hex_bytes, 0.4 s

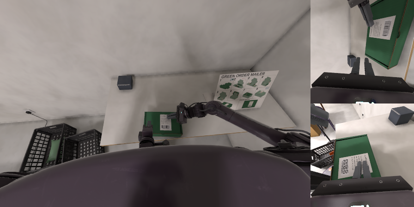R 92 650 285, -75 65 11, 13 -1 99, 4. L -35 572 205, 2 53 85, -1 85 -53, 13. Base. Head -5 59. Camera 1557, 0 86 52, 100 0 0

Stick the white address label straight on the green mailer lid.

73A6BF80A8C47047096646F8787772800800800E16800800800800800
